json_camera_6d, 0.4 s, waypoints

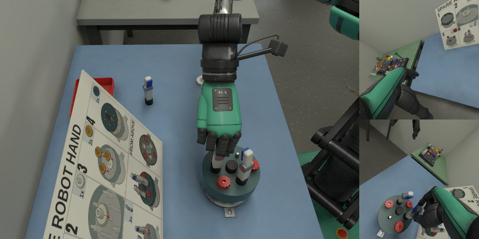R 84 51 609, -1 62 78, 4 78 -62, 4, tips 15 33 124, 15 60 126, 6 44 73, -10 40 65, -21 39 59. L 333 223 400, -2 62 78, 75 -51 42, 96, tips 15 12 123, 21 -106 124, 4 -106 125, -12 -107 122, -28 -104 102. Base. Camera 686, 2 -62 -78
{"right": {"position": [0.084, 0.051, 0.609], "rotation": [0.999, -0.022, 0.035, 0.040, 0.781, -0.624], "gripper": 0.004, "thumb": [0.015, 0.033, 0.124], "index": [0.015, 0.060, 0.126], "middle": [0.006, 0.044, 0.073], "ring": [-0.010, 0.040, 0.065], "little": [-0.021, 0.039, 0.059]}, "left": {"position": [0.333, 0.223, 0.400], "rotation": [-0.662, -0.594, 0.457, 0.749, -0.509, 0.424], "gripper": 0.096, "thumb": [0.015, 0.012, 0.123], "index": [0.021, -0.106, 0.124], "middle": [0.004, -0.106, 0.125], "ring": [-0.012, -0.107, 0.122], "little": [-0.028, -0.104, 0.102]}, "base": [0.000, 0.000, 0.000]}

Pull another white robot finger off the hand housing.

{"right": {"position": [0.084, 0.045, 0.601], "rotation": [0.999, -0.017, 0.032, 0.034, 0.781, -0.624], "gripper": 0.000, "thumb": [0.020, 0.069, 0.106], "index": [0.023, 0.023, 0.106], "middle": [0.006, 0.044, 0.069], "ring": [-0.010, 0.040, 0.061], "little": [-0.020, 0.039, 0.055]}, "left": {"position": [0.333, 0.223, 0.400], "rotation": [-0.662, -0.594, 0.457, 0.749, -0.509, 0.425], "gripper": 0.096, "thumb": [0.015, 0.012, 0.123], "index": [0.021, -0.106, 0.124], "middle": [0.004, -0.106, 0.125], "ring": [-0.012, -0.107, 0.122], "little": [-0.028, -0.104, 0.102]}, "base": [0.000, 0.000, 0.000]}
